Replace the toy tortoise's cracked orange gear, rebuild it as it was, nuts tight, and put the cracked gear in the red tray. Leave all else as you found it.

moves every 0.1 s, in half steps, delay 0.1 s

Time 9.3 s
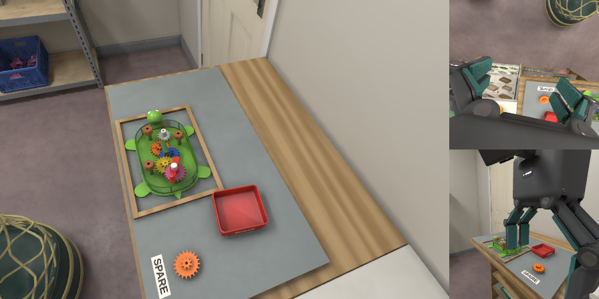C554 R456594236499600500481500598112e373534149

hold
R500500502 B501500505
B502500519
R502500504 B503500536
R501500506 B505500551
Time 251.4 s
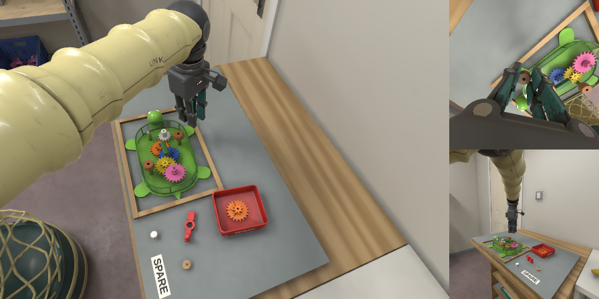C554 R484618366500600500449500414022e441537256

R447500489498408500500e509518467
R447500491498406500500
R447500491500406502500
R445500491500406502500e509520473
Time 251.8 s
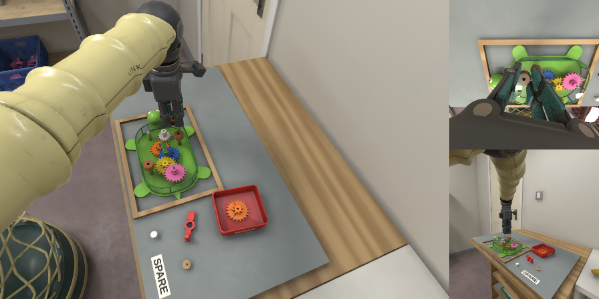C554 R472618363501600500517500401022e443540248

R447500489500408500500e510524475
R449504489498408500500e510522479
R451508491498410500500e510522483
R464516495498424502500
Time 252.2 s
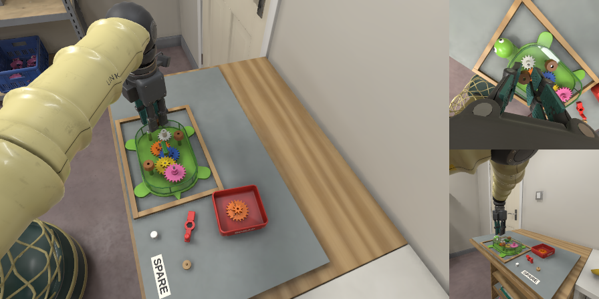C554 R462618361501600500571500430022e445544242

R480522496500444502500
R492514499500470502500
hold
hold
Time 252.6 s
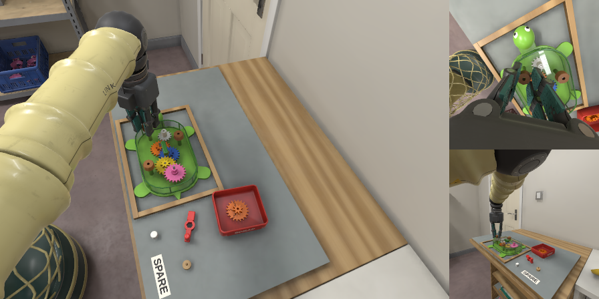C554 R457621360500600500594500466022e446548241

hold
hold
R500500500
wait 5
R500506500
R500512498
R500512498
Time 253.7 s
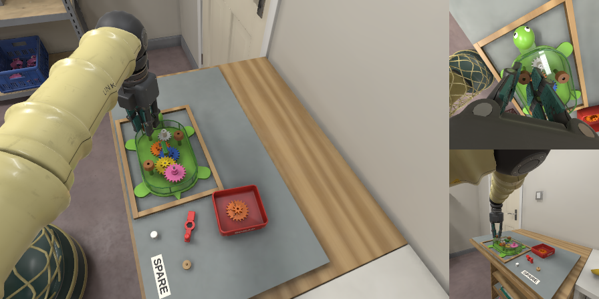C554 R457622360500600500594500466022e446548241

R498510500
R498510502
R498514500
hold
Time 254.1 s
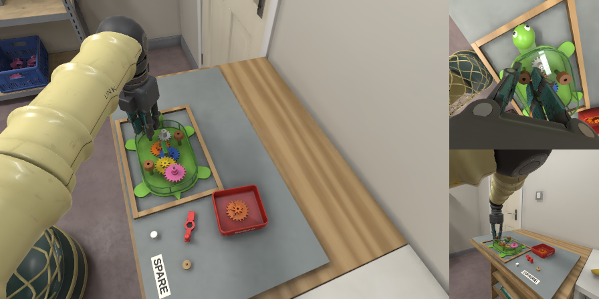C554 R457623360500600500594500466021e446548241

R500514500
hold
hold
R500504502
R500494500e502506498
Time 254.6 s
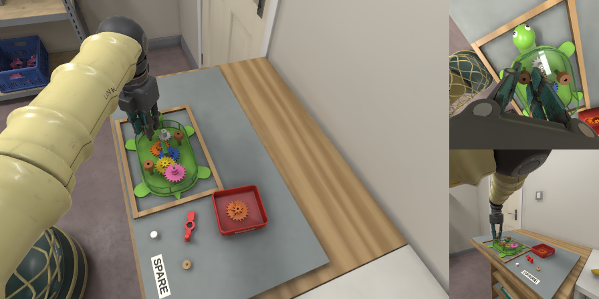C554 R457623360500600500594500466021e446548241

R500492500e500502496
R498494500e500500498
Re500498500
hold
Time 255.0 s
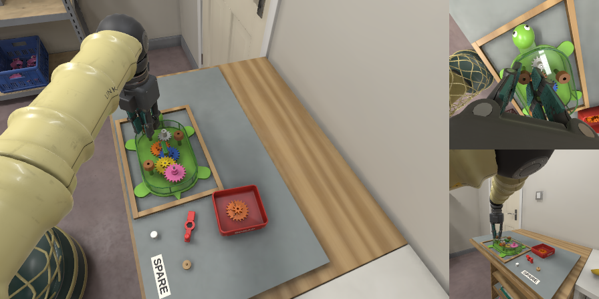C554 R457622360500600500594500466021e447549241

hold
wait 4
R500502502
R500504502
R500506500
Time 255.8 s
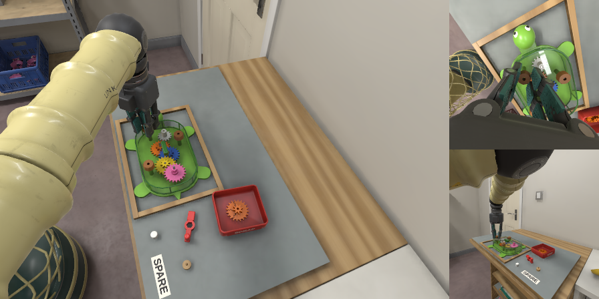C554 R457623360500600500594500466021e447549241

R500508500
R500510500
R500512500
hold
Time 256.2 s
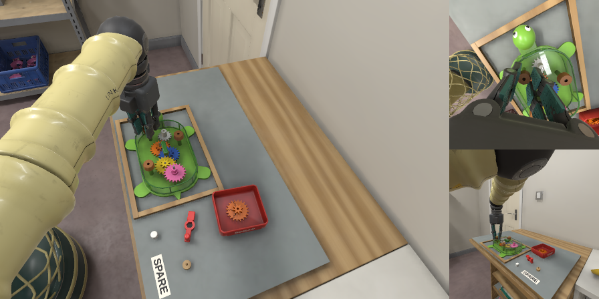C554 R457624360500600500594500466021e447549241

hold
R500504500500542500500
R500504500500586500500e489476505
R500504500500602500500
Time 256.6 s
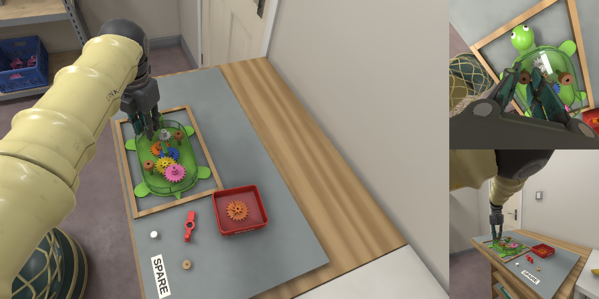C554 R457625360499600500589501455021e446548241

R500504500500604500500e485470505
R500504500500604500500
R500504500500604500500e485470509
R500504500500604500500
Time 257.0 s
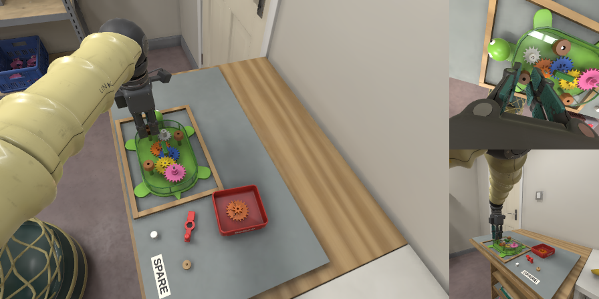C554 R457625360500600500532500405021e443541243

R500504500500604500500
R500504500500604500500e479464512
R500504500502604500500
R500504500502602500500e477462514
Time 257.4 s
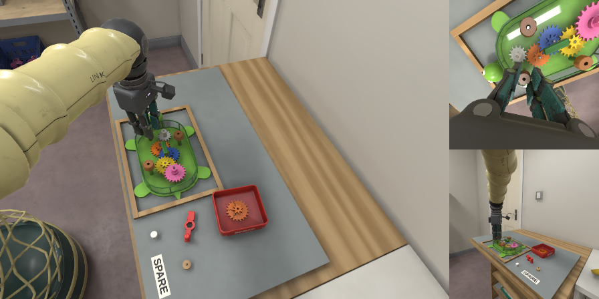C554 R457625360500600500456500410021e439534245

R500504500500602500500
R500504500500604500500e472458521
R500504500500604500500
R500504500500602502500e467458527
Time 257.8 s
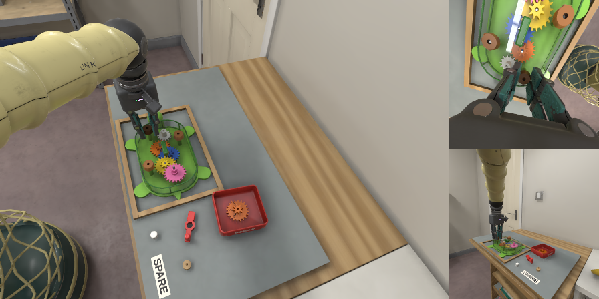C554 R457625360500600500405500467021e433525249

R500504500500602502500
R500504500500602500500e463456533
R500504500500604500500
R500504500500604500500e456456540
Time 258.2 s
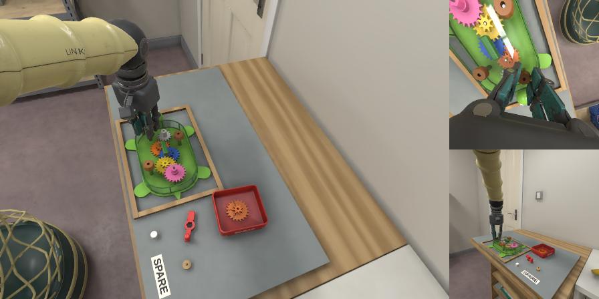C554 R457625360500600500410500543021e425515255

R500504500500602500500
R500504500500602502500
R500504500500604502500e449460551
R500504500500604500500
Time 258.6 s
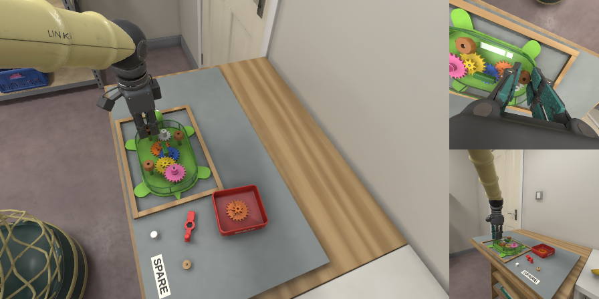C554 R457625360500600500466499594021e415505265

R500504500500602500500e444466557
R500504500500602500500
R500504500500602500500e441472565
R500504500500604500500
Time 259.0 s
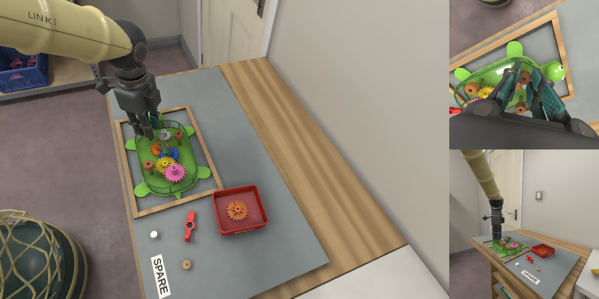C554 R457625360500600501542499591021e403498276

R500504500500604500500e441482569
R498504500498602502500
R500504500500602502500
R498502500500604500500e441496573
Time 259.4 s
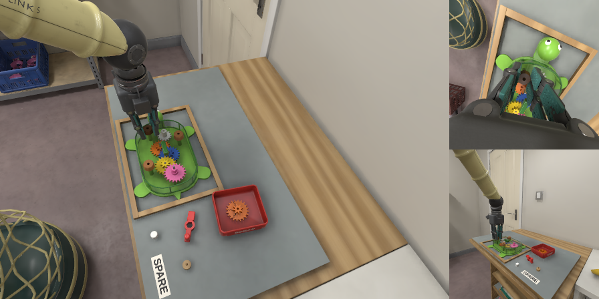C554 R457625360500600501594500535021e391494290

R498502500498604500500
R500502500498602502500
R500502500500594500500e449510569
R500502500500560500500
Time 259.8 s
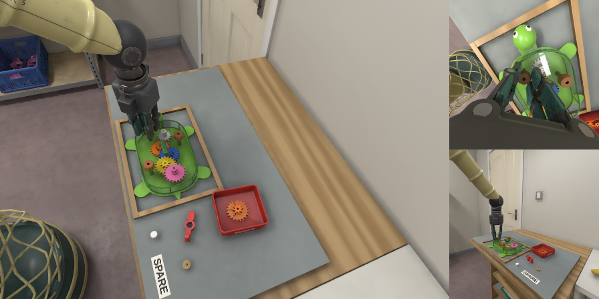C554 R457625360500600501595500467021e378493306

hold
hold
hold
R498502500498500500511
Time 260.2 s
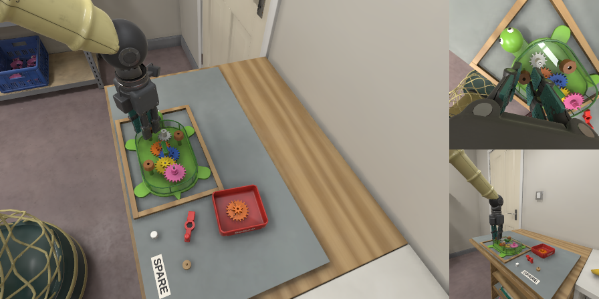C554 R457625360500600501577500436021e374494311

hold
R500502500500498500500
R500500500
R500500500500476500500
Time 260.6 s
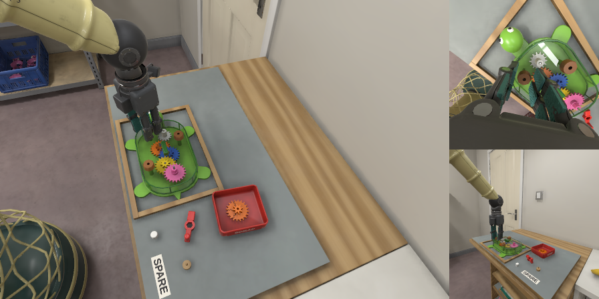C554 R457625360500600500577500436032e373494312

R498500500500436500500
R500500500500408500500e553492433
R500500498500398500500
R500498500500398500500e559500427
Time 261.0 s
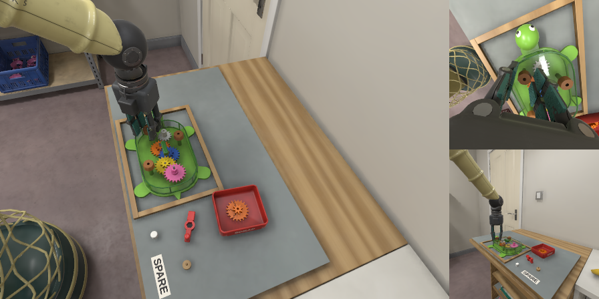C554 R457625360500600500598500482032e380493303

R500498502500398500500
R500498500500398500500e561510432
R500500500500398500500
R500500500500398498500e561520434
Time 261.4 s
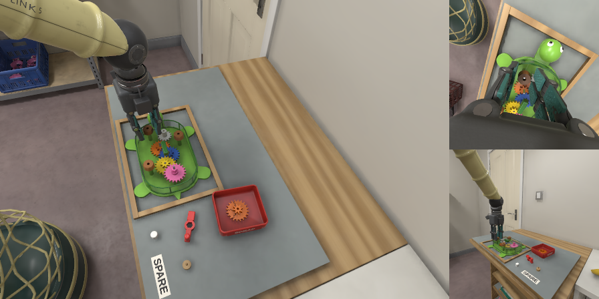C554 R457625360500600500587500548032e393494288

R500500502500398498500
R500500500500398500500e560530438
R500500500498398500500
R500500500500398500500e558536441
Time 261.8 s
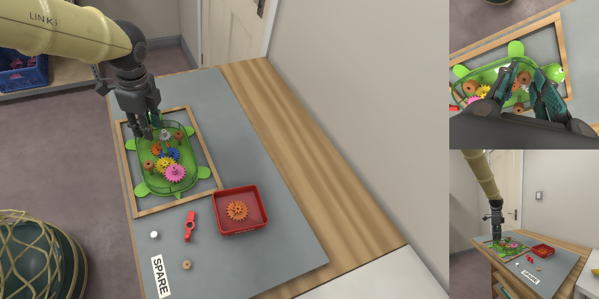C554 R457625360500600500518500598032e406499274

R498500500500398500500
R500500500500398500500e555542447
R500500502500398500500
R500500500500398500500e548546456
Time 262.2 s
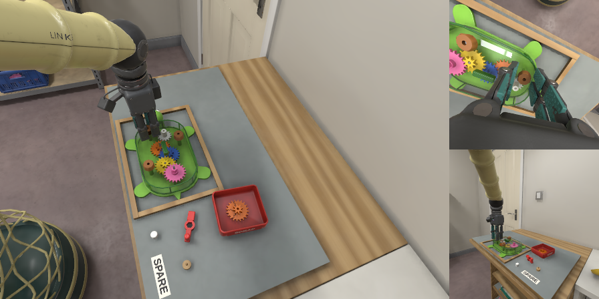C554 R457625360500600500444500583032e418507262

R498500500498398500500e546548460
R500500500500398498500
R500500502500398500500e539546468
R498498500500398500500
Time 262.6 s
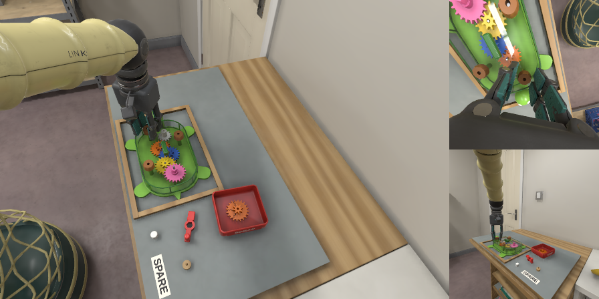C554 R457625360500600500402500519032e427517254

R500500500500398500500e535546475
R500500500500398500500
R500500500500398498500e530544481
R498500500500398498500
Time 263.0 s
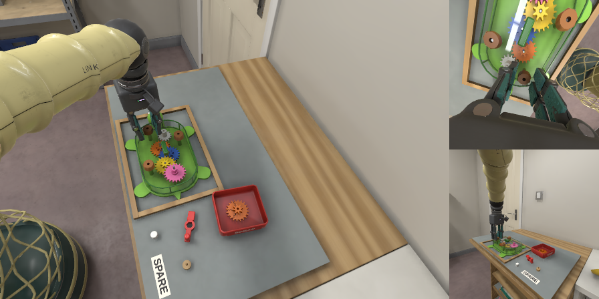C554 R457625360500600500412500453032e435527248

R498502500498398500500e526542484
R500500502498398500500
R500500502500398500500e521538488
R498500500500398500500
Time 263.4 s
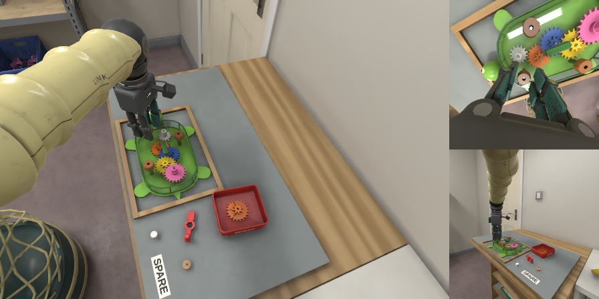C554 R457625360500600500470500405032e440536245

R500500500500396500500e519538490
R500500500500396500500
R500500500500398498500e515534489
R498498500500398498500
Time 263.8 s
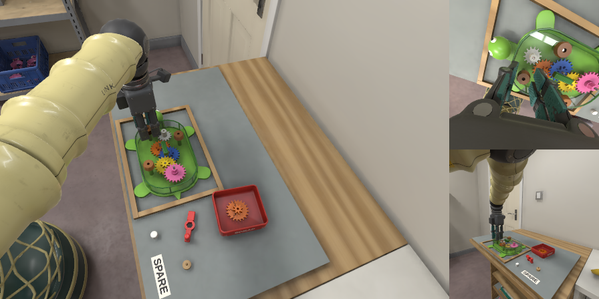C554 R457625360500600500554500416032e444544242

R498500502500398500500e515532495
R500500502500422500500
R500502500500462500500
hold
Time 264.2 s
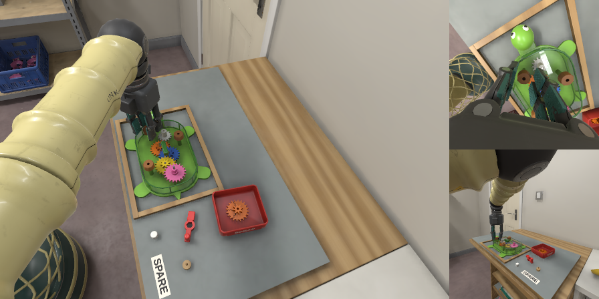C554 R457625360500600500594500465032e447550241

hold
hold
hold
R498498500500500500468
hold
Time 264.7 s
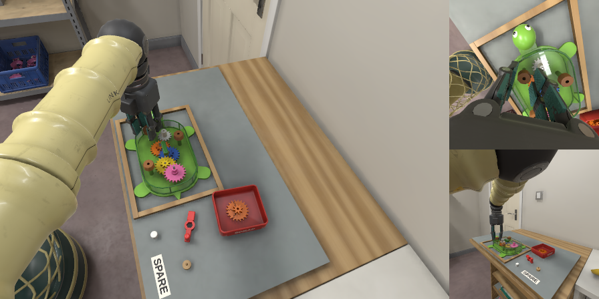C554 R457625360500600500594500466032e447550241

hold
hold
R500500500500508500500
R500500500500544500500e496490502
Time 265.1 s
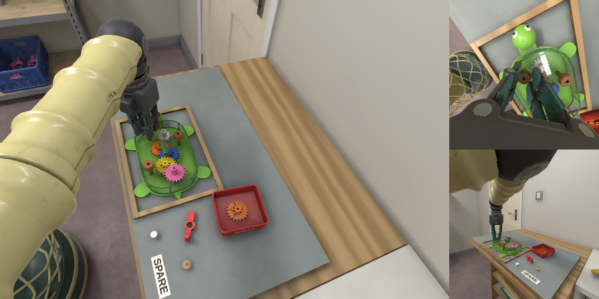C554 R456625360500600500594500466021e447550241

R500500500500582500500
R500500500500598500500e487472507
R500500500500602500500
R500500500500602502500e485470507
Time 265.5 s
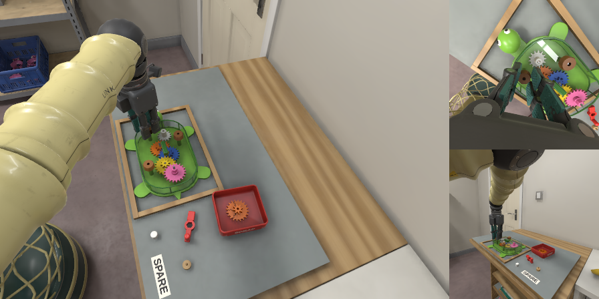C554 R456625360500600500565500424021e445546241

R500500500500602502500
R500500500500604500500e483468508
R500500500500604500500
R500500500500602500500
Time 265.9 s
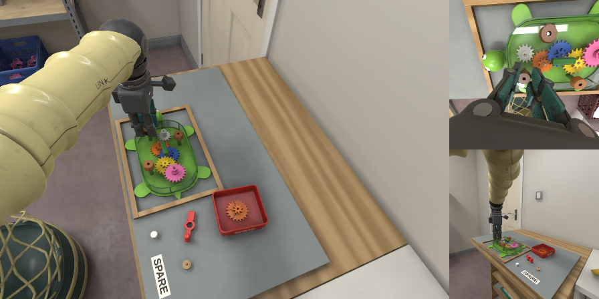C554 R456625360500600500493500400021e442539244

R500500500500602500500e479462512
R500500500500602500500
R500500500500604500500e474460516
R500500500500604500500
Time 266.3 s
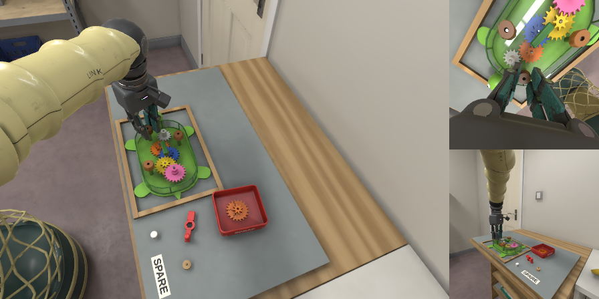C554 R457625360500600500425500434021e437530247

R500500500500602500500e470458519
R500500500500602500500
R500500500500602500500
R500500500500602500500e463456529
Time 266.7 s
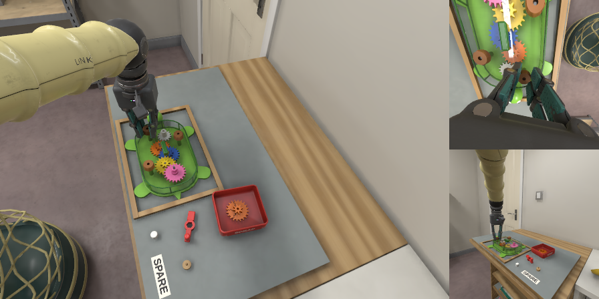C554 R457625360500600500400500506021e430521251

R500500500500602500500
R500500500500604500500
R500500500500604500500e456456540
R500500500500602500500
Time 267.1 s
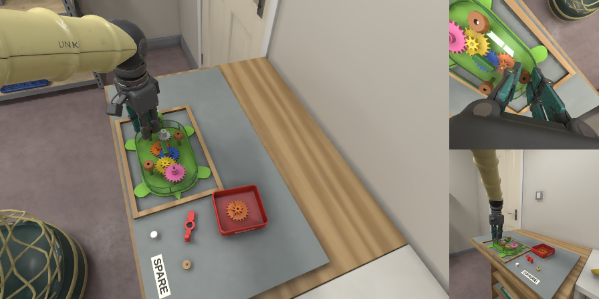C554 R457625360500600500433500574021e421511259

R500500500500602502500
R500500500500602502500e447462553
R500500500500602500500e447466553
R500500500500602500500
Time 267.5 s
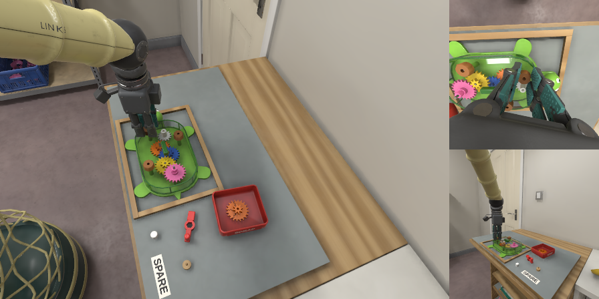C554 R457625360500600500505500600021e410502269

R500500500500602500500e442470563
R498500500498602500500
R500500500498602500500e439480568
R500500500498602500500
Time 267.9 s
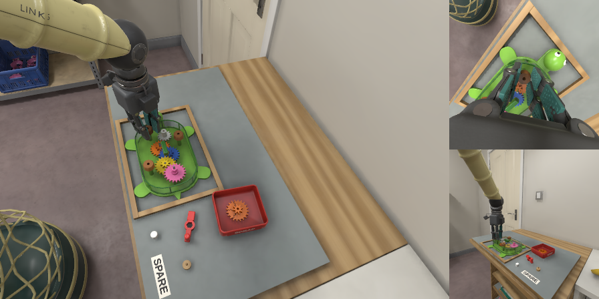C554 R457625360500600501574500568021e398495282

R500502500500602500500
R498502500500602500500e441494571
R498502500498602500500
R500502500498602502500e443504573
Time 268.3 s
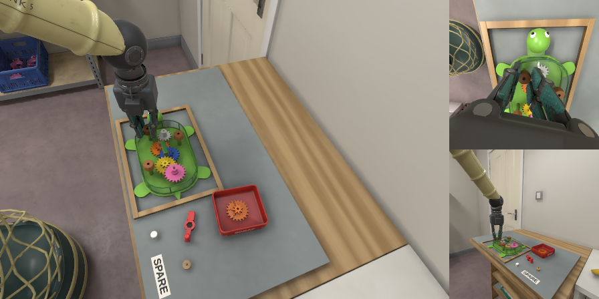C554 R457625360500600501600500496021e385493296

R500502500500596500500
R500500500500560500500
hold
hold
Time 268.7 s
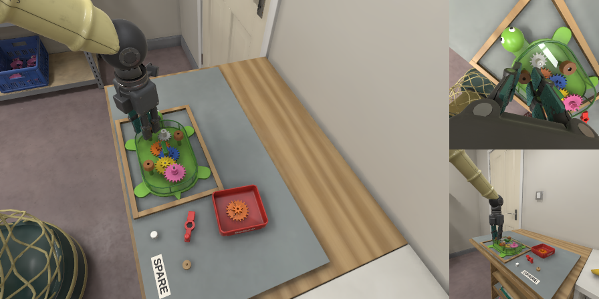C554 R457625360500600501577500437021e374494310

hold
hold
R500500500500500500511
hold
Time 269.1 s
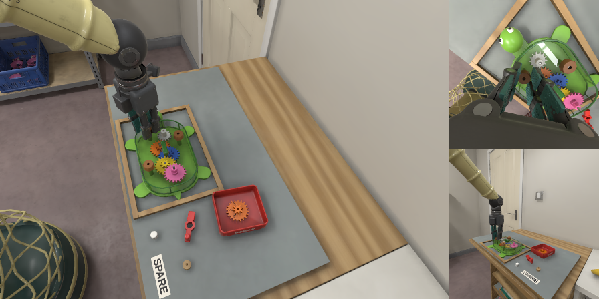C554 R457625360500600501577500436021e374494310

hold
hold
hold
R500500500498472500500
R500500500498428500500e543494450
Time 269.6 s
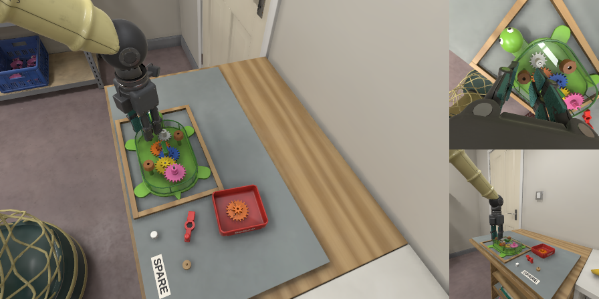C554 R457625360500600501577500436032e374494310

R500500500500402500500
R500500498500394500500
R498500500500394500500e563504426
R498500502500394500500
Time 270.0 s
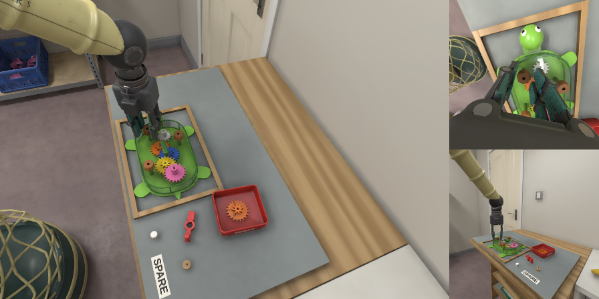C554 R457625360500600500600500496032e384493298

R500500500500394500500e565514426
R500500500500394500500
R500500500500394500500
R500500500500394500500e562528436
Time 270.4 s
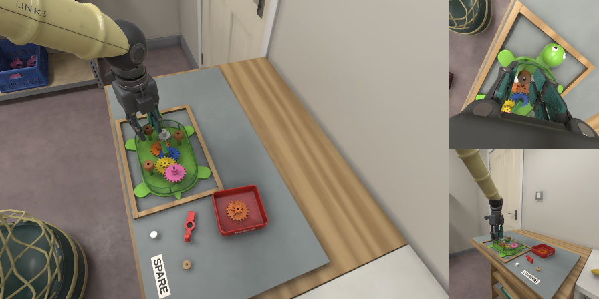C554 R457625360500600500571500570032e398496282

R498500500500394500500
R500500500500394500500e560538440
R500500502500394500500
R500500502500396500500e555544447
